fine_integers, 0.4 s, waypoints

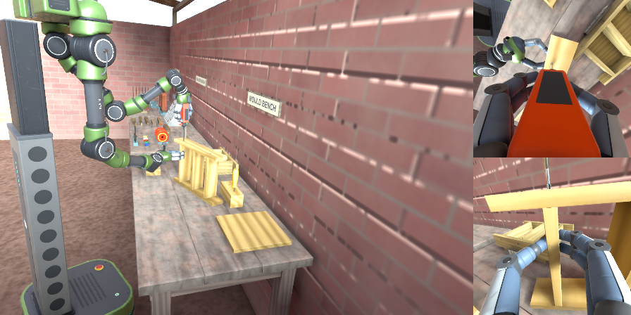R 589 -39 196, 100 5 -2, 5 -100 1, 11, tips 0 -13 144, 12 16 146, -12 16 146. L 606 -37 396, 0 -2 -100, 99 15 0, 35, tips 0 26 144, 12 -27 146, -12 -26 146. Base. Camera -317 -1449 745, 66 68 -31, 74 -67 8
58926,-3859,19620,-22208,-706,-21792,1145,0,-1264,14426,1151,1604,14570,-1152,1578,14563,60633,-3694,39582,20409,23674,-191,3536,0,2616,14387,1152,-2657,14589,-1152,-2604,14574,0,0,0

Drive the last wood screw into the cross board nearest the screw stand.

59036,-4106,20096,-22094,-737,-21832,0,0,1967,12416,1151,-645,13576,-1152,-566,13579,60445,-3643,42283,20576,23636,84,2049,0,-602,12975,1151,34,13653,-1152,42,13658,-1,-43,-12
